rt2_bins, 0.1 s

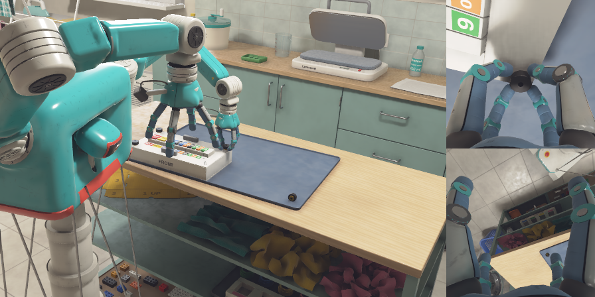R 392 -150 367, 0 0 -100, 0 100 0, 126, tips 0 -73 123, 72 0 123, 0 72 123, -72 0 123. L 333 496 75, 0 0 -100, -74 67 0, 27, tips 0 21 123, 21 0 123, 0 -19 123, -21 0 123. Base. Camera 695 -1026 756, -22 89 -40, 97 25 4

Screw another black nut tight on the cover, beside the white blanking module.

0 128 128 128 128 128 128 0 128 128 128 128 128 128 128 128 128 128 128 128 128 128 128 128 128 129 218 128 128 127 127 128 127 128 129 127 129 128 127 128 128 128
